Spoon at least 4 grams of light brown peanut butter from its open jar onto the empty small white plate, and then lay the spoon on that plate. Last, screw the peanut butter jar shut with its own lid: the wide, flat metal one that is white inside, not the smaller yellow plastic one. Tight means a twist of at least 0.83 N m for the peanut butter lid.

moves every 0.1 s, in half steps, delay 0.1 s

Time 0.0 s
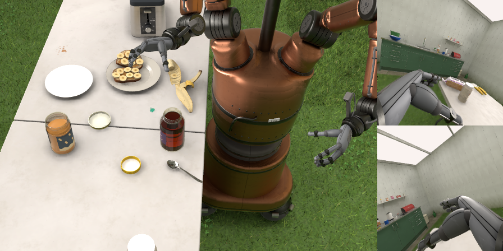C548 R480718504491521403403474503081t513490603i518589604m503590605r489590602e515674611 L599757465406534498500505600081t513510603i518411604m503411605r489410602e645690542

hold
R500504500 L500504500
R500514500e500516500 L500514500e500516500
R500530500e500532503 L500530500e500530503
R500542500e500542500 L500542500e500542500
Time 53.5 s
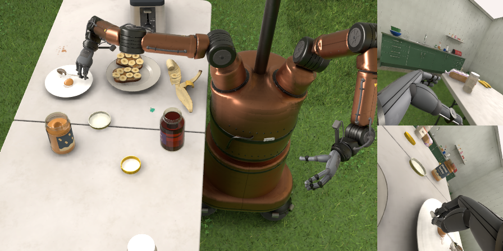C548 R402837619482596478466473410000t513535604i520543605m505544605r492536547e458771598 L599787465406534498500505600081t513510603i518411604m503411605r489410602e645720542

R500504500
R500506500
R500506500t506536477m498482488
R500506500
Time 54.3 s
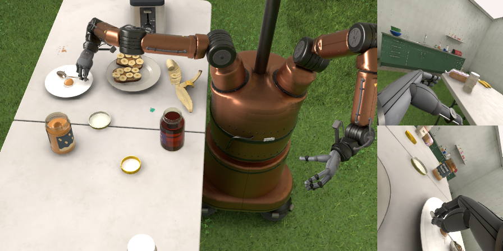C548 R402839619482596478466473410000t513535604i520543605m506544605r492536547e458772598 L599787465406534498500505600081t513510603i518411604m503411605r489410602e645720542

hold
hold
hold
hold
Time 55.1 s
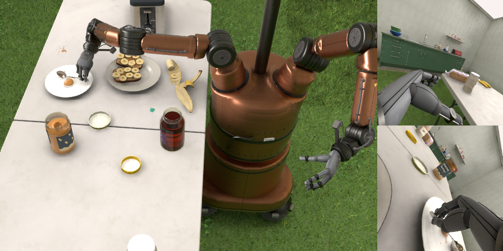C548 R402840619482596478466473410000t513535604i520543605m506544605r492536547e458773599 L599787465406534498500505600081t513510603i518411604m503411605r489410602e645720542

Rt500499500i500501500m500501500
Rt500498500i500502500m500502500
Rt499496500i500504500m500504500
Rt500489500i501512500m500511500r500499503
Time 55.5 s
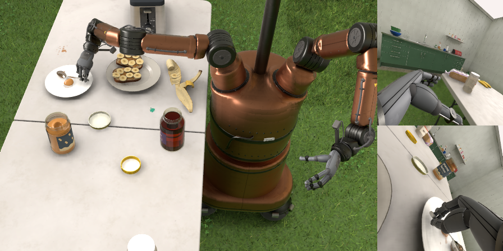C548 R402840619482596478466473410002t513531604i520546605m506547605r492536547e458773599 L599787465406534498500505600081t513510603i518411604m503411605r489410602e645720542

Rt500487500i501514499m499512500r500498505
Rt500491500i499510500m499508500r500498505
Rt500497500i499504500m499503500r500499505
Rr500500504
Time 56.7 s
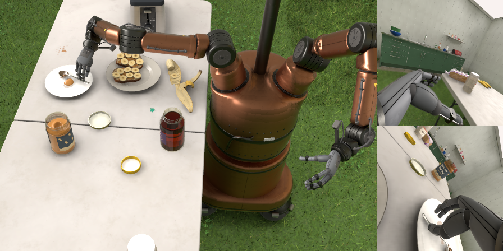C548 R402834619482596478466473410023t513521604i520557605m506557605r492534555e458769598 L599787465406534498500505600081t513510603i518411604m503411605r489410602e645720542

R510438483
R513434479e514438481
R509458487e512454491
R504486495
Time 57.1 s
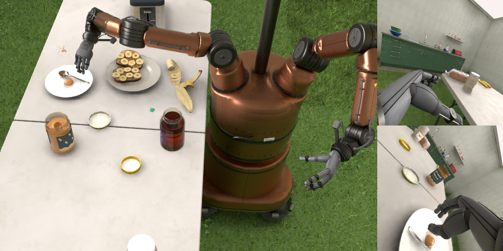C548 R404822615482596478466473410023t513521604i520557605m506557605r492534555e460758594 L599788465406534498500505600081t513510603i518411604m503411605r489410602e645720542

hold
hold
R500498500
Rt499494502i500508501m500504501r500500501
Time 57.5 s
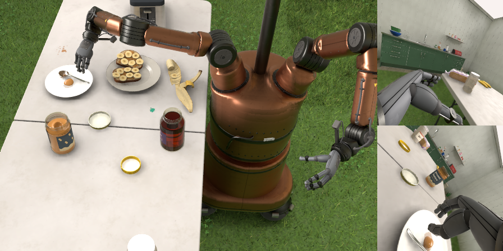C548 R404822615482596478466473410023t513521604i520557605m506557605r492534555e460758594 L599787465406534498500505600081t513510603i518411604m503411605r489410602e645720542

Rt499477501i500526498m500518500r499501513
Rt499461494i499540492m499537495r498521536
Rt499458487i498543485m498542490r497553540
Rt500467483m498535487r499575519
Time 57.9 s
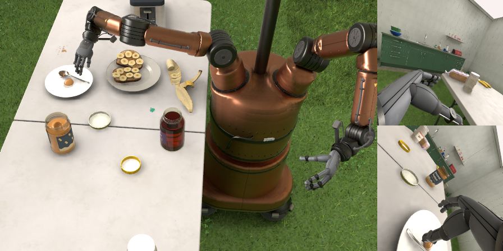C548 R404822615482596478466473410081t512487602i519594600m505589602r490549590e460758594 L599787465406534498500505600081t513510603i518411604m503411605r489410602e645720542

Rt500482488i498516490
Rt501493494m499511493
Rt501497497r500511494
R503500492t501502502i500495504m500495504r500496504
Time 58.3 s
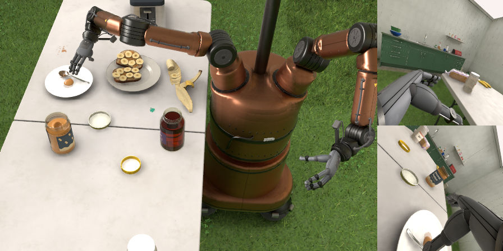C548 R404822615482596478466473410081t513469590i518610590m503610591r490610589e460758594 L599787465406534498500505600081t513510603i518411604m503411605r489410602e645720542

R516498457505492496500t500504503i500495504m500495504r500495504
R529496420509484494500i500495504m500495504r500494504
R536496400512482491500t500503503i500495504m500495504r500495503
R539500397512482491500t500502502m500496503
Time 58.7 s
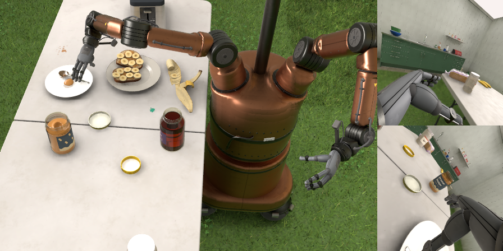C548 R410822601488598482473479406081t513473593i518604594m503604596r490603594e464752582 L599788465406534498499505600081t513510603i518411604m503411605r489410602e645720542

R539508400512482491500t500502502i500496503r500498502
R535516404512482491500t500503502e532488426
R534530410510484493500i500499500e528502431
R531542414509486494500t500505502i500496502m500497501
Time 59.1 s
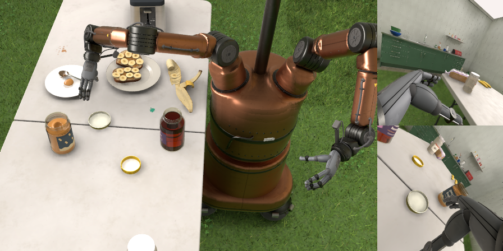C548 R418826581495599489485489402081t513477596i517600597m503601598r490602595e471749567 L599788465406534498500505600081t513510603i518411604m503411605r489410602e645720542

R530550415509486494500t500501500i501500500m500499500
R528552421508486493500t500504502i500498501m500498500
R518534451t500499500i500502499m500501499
Rm500501500
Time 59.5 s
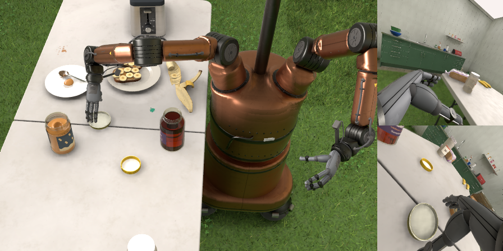C548 R423836565500600495493495400081t513480597i518599598m503599599r490602595e475752557 L599788465406534498499505600081t513510603i518411604m503411605r489410602e645720542

hold
Rm500501500
hold
hold
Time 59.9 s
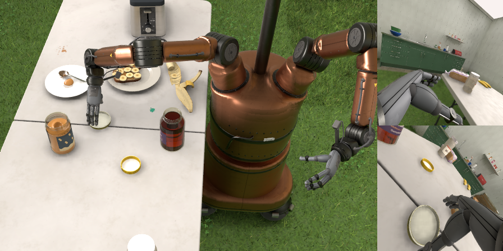C548 R423836565500600494493494400081t513478597i518600597m503601598r490602595e475752557 L599787465406534498500505600081t513510603i518411604m503411605r489410602e645720542

hold
hold
hold
R500512503502500501500t500503502r500497502
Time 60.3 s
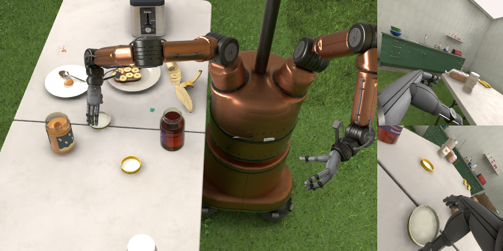C548 R423836565500600494493494400081t513478597i518600597m503601598r490602595e475752557 L599787465406534498500505600081t513510603i518411604m503411605r489410602e645720542

R502526504t500509504i500496502m500497501
R503534502t500502501i500497502m500497502
R503532502t500506503i500497502m500498501
R502520501500498500500t501518505i500490503m500494501
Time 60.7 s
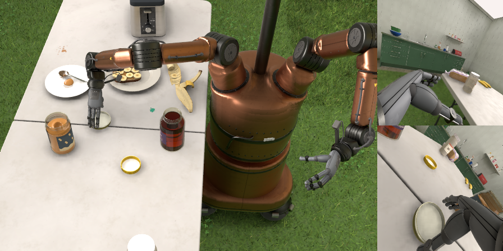C548 R424842566499600495493495400081t513483599i518597599m503598600r490599597e473755557 L599787465406534498500505600081t513510603i518411604m503411605r489410602e645720542

Rt500501500i500499500m500499500
Rt500509502i500494502m500496501
R502498501t500488496i500505499m500502501
Rt500499500i500502499m500501500
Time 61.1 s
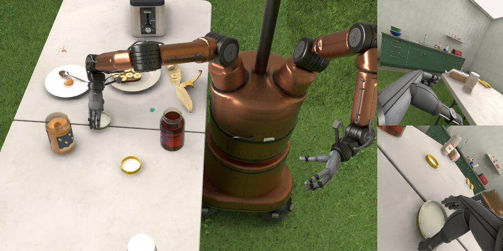C548 R424843566499600495494495400081t513488602i518594601m503596601r490599597e473756557 L599787465406534498500505600081t513510603i518411604m503411605r489410602e645720542

R500504500t500491497i500505499m500502500e501506496
R500508500t500495498m500501500e499512494
R500510500
R499512502
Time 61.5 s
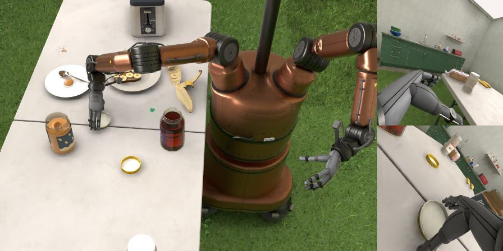C548 R424844566499600495494495400081t513483599i518598600m503598601r490599597e473758557 L599787465406534498500505600081t513510603i518411604m503411605r489410602e645720542

R500512503
R500512500
R500498500
hold
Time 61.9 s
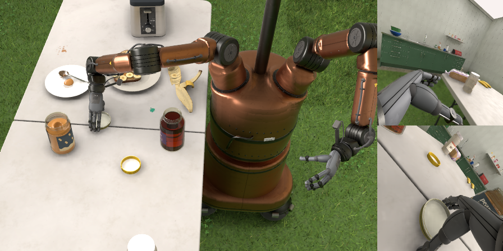C548 R424845566499600496494496400081t513481599i518598600m503598601r490599597e472759557 L599788465406534498499505600081t513510603i518411604m503411605r489410602e645720542

hold
hold
hold
hold
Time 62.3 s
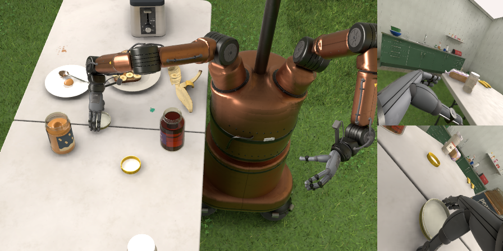C548 R424845566499600495494495400081t513481599i518598600m503598601r490599597e472758557 L599788465406534498500505600081t513510603i518411604m503411605r489410602e645720542

R501496498
R501494498
R500494500
hold
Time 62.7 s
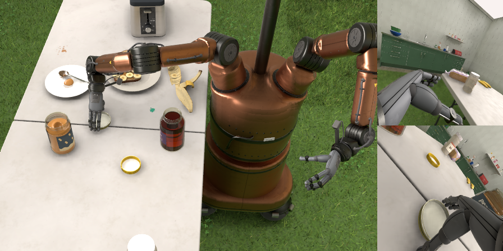C548 R424845566499600495494495400081t513481599i518598600m503598601r490599597e473758557 L599787465406534498500505600081t513510603i518411604m503411605r489410602e645720542

hold
hold
Rt500512505i500486505m500488504r500488505
Ri500485506r500487505
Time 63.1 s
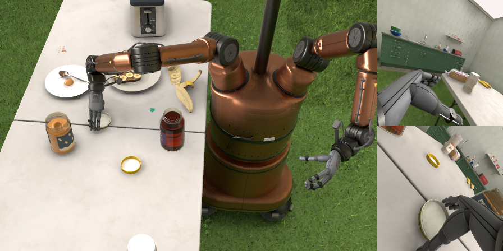C548 R424844566499600495494495400081t513483600i518595601m503596601r490597598e472758557 L599787465406534498500505600081t513510603i518411604m503411605r489410602e645720542

Rt500511505m500489504r500488504
Rt500503501i500502499m500492501r500492501
Rt500498499i500495501m500498501r500492500
Rt500503500i500492502m500497501
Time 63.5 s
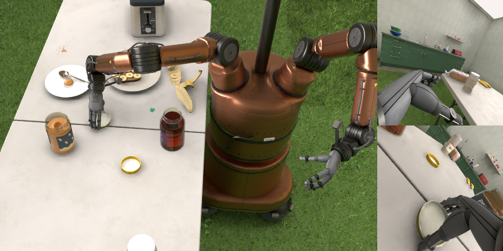C548 R424844566499600495494495400081t513488602i518588604m503586605r490583602e473758557 L599787465406534498500505600081t513510603i518411604m503411605r489410602e645720542

Rt500509502i500490503m500497501r500499500
R502500501t499512503m500496501r500499500
Rt499512503m500496500
hold
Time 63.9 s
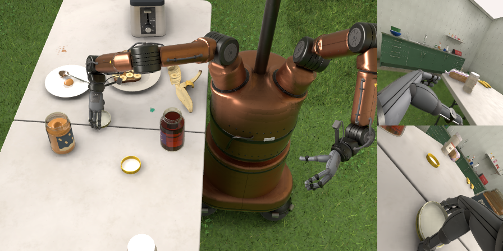C548 R424844566499600495494495400081t513489602i518585605m503585606r490582602e473758557 L599787465406534498500505600081t513510603i518411604m503411605r489410602e645720542

Rt500511502
Rt500510502i499492501
hold
Lt500501500i500499500
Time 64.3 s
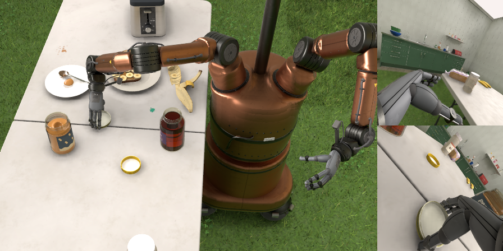C548 R424844566499600495494495400081t513490603i518586605m503586605r490583602e473758557 L599787465406534498500505600081t513510603i518411604m503411605r489410602e645720542

Lt500506498i500493497m500496498r500498499
Lt499513493i500487493m500489494r500493496
Lt500518488i500482488m500484490r500486491
Lt499515488i500484488m500484488r500484489
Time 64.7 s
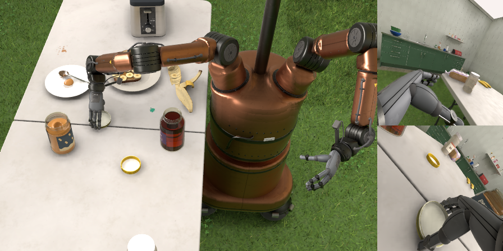C548 R424844566499600495494495400081t513490603i518586605m503586605r490583602e473758557 L599787465406534498500505600081t512522598i518400599m503401600r489404598e645720542

Lt499509492
Lm500493495r500492494
Lt501502498i500498498m500497498r500495496
Rt498508502m501494501r500497501
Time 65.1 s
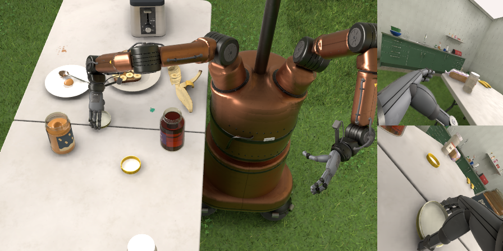C548 R424844566499600495494495400081t513490603i518586604m503586605r490583602e473758557 L599787465406534498500505600081t511531590i518390590m503390592r489390589e645720542

R500488500 L487500508495502504500t501499501i500503502m500501501r500502501
R500464500 L463500520489504512500t500493505i500507504m500504502
R505444496500502497500i500493502m500496500r501498500 L446502530483504517500t500497502i500502501m500501500
R515438489499504492500t499512502i500494501r501499500 L441502533481506519500t500491506i500506504m500504502r500501501
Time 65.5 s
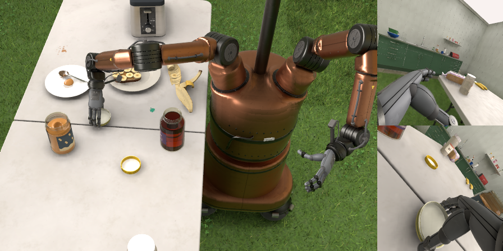C548 R425836566501600495493495400081t512488602i518584605m504584606r490582602e474753557 L590788469403526497501514599081t512527592i518394593m503392592r489392590e644721540

R528436479499508484500 L439502532481506519500t500501499i500498499m500500501
R545436466501514476500e539452481 L439502532480506520500t500498501i500502501m500501501
R554436457501516468500t500509501m500495500 L439502532480506520500t500504497i500497498
R558436455502516467500 L440502531481506519500
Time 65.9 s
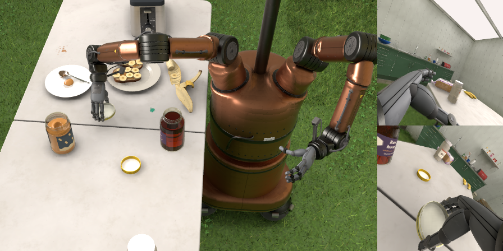C548 R434824559516599495484497401081t512491603i518586604m503586605r490584602e482742554 L579788475401513499503527596081t513526593i518395593m503393593r489392590e641726534

R556436457502516467500 L439502532480506517500t500503499i500498499
R559436457500516466500t498506501i499491502m500493501r501496501 L439500532480506517500
R559438457500516466500e549460491 L439502532481506519500e462536467
R559438457500518466500e550462490 L439502532481506519500
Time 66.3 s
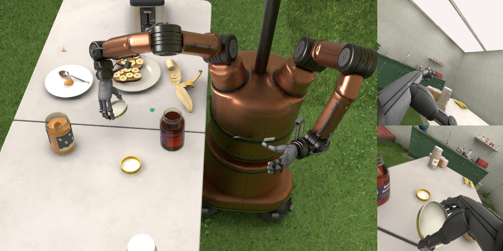C548 R447810550539592492472504404081t513490603i518585605m503586605r490583602e493732552 L566788482400500502502541591081t513528592i518393592m503393593r489392590e635733527

R558438455502518467500e551462495 L437502531481506519500
R558436455499516467500t498508501i499493501m500495500r500498500e550462500 L439502532481508519500
R558436458499516467500e550466500 L439502532481508519500
R559436457500516466500 L439500532480506520500
